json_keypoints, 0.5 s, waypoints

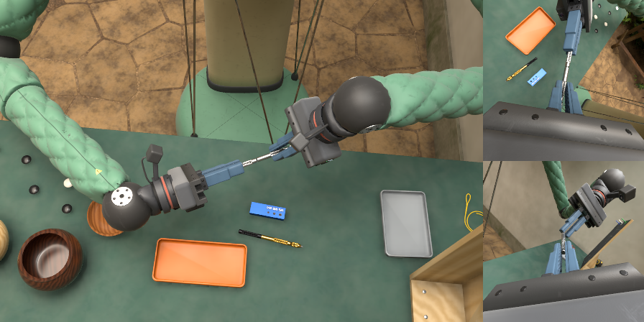R 595 -62 979, -34 94 1, 63 22 74, 8. L 568 18 991, -4 -55 -84, -91 -33 26, 8. Camera 987 -82 1840, -43 3 -90, 3 100 2
{"right": {"points": [635.9, -174.6, 977.4, 585.9, -64.9, 968.8, 603.5, -58.8, 989.6]}, "left": {"points": [572.4, 83.5, 1091.5, 555.3, 13.4, 994.6, 580.6, 22.6, 987.5]}}

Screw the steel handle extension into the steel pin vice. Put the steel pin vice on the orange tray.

{"right": {"points": [635.3, -175.6, 976.4, 583.2, -66.9, 982.3, 605.9, -58.6, 975.0]}, "left": {"points": [572.3, 83.1, 1091.5, 558.8, 14.5, 993.5, 577.0, 21.1, 988.4]}}
